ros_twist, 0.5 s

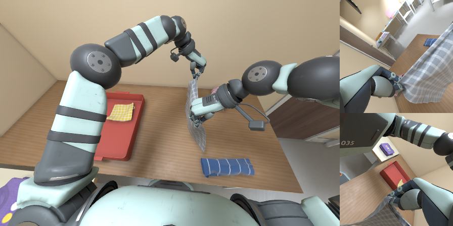R 325 -70 310, 2 0 -100, 0 100 0, 0, tips 13 36 105, 22 40 105, 6 39 104, -8 36 47. L 566 -73 310, 0 0 -100, 0 100 0, 0, tips 15 -37 104, 25 -44 106, 4 -38 104, -8 -36 47. Base. Head 5 55. Camera 126 5 638, 57 5 -82, 9 -100 0

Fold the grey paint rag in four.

right_twist: {linear: {x: 0.000, y: 0.000, z: 0.000}, angular: {x: 0.00, y: 0.00, z: 0.00}}
right_gripper: {position: 0.000}
right_thumb: {thumb_x: 0.000, thumb_y: 0.000, thumb_z: 0.000}
right_index: {index_x: 0.000, index_y: 0.000, index_z: 0.000}
right_middle: {middle_x: 0.000, middle_y: 0.000, middle_z: 0.000}
right_ring: {ring_x: 0.000, ring_y: 0.000, ring_z: 0.000}
left_twist: {linear: {x: 0.000, y: 0.000, z: 0.000}, angular: {x: 0.00, y: 0.00, z: 0.00}}
left_gripper: {position: 0.000}
left_thumb: {thumb_x: 0.000, thumb_y: 0.000, thumb_z: 0.000}
left_index: {index_x: 0.000, index_y: 0.000, index_z: 0.000}
left_middle: {middle_x: 0.000, middle_y: 0.000, middle_z: 0.000}
left_ring: {ring_x: 0.000, ring_y: 0.000, ring_z: 0.000}
cmd_vel: {linear: {x: 0.000, y: 0.000}, angular: {z: 0.000}}
head: {pan: 0.00, tilt: 0.00}
